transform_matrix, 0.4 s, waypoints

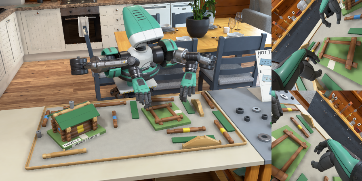R 611 -188 935, -1 -1 -100, 100 -1 -1, 31, tips 15 24 125, 23 70 126, 6 70 125, -10 40 66, -22 39 60. L 625 37 926, 0 1 -100, -73 69 0, 26, tips 15 -26 124, 24 -67 125, 6 -68 125, -10 -40 65, -22 -39 59. Base. Camera 1822 -694 1627, -85 32 -42, 37 93 -4
right matrix: 0.009 1.000 -0.010 0.611 1.000 -0.010 -0.007 -0.188 -0.007 -0.010 -1.000 0.935; gripper: 0.031; thumb: 0.015 0.024 0.125; index: 0.023 0.070 0.126; middle: 0.006 0.070 0.125; ring: -0.010 0.040 0.066; little: -0.022 0.039 0.060
left matrix: -0.687 -0.727 0.003 0.625 -0.727 0.687 0.008 0.037 -0.007 0.003 -1.000 0.926; gripper: 0.026; thumb: 0.015 -0.026 0.124; index: 0.024 -0.067 0.125; middle: 0.006 -0.068 0.125; ring: -0.010 -0.040 0.065; little: -0.022 -0.039 0.059
base: 0.000 0.000 0.000

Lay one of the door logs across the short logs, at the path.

right matrix: 0.191 0.982 0.001 0.723 0.982 -0.191 -0.003 -0.090 -0.003 0.002 -1.000 0.907; thumb: 0.015 0.023 0.125; middle: 0.006 0.071 0.125; little: -0.021 0.039 0.060
left matrix: -0.931 -0.364 -0.008 0.594 -0.364 0.931 0.005 0.116 0.006 0.007 -1.000 0.933; ring: -0.010 -0.040 0.066; little: -0.021 -0.039 0.059
